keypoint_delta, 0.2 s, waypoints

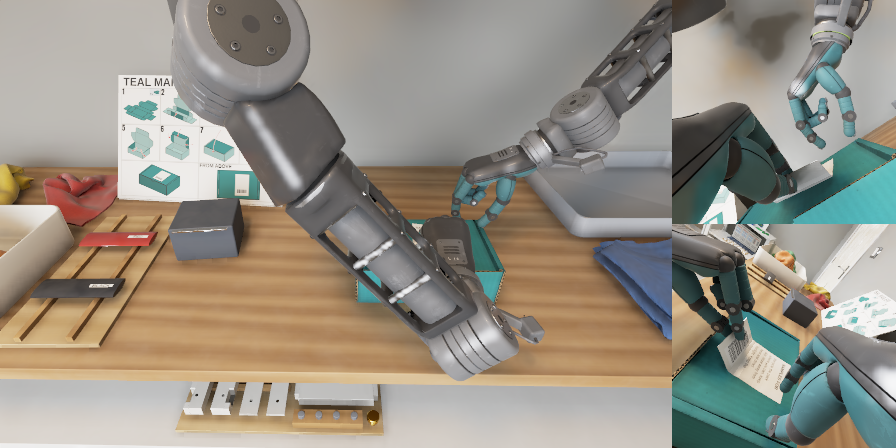R 231 366 564, -18 98 2, -98 -18 13, 16, tips 15 25 124, 15 69 125, 6 44 74, -10 40 66. L 160 370 486, 2 64 77, -3 77 -64, 0, tips 15 -40 124, 17 -51 126, 7 -45 64, -10 -43 57. Base. Camera 471, -1 55 83, 100 1 0

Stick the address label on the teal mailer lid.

R487497505511499501524506499t501507499i501494499m500500498r500500500 L500500500500500500500500500t503491497i501508498m500501500r500500500 B500500500
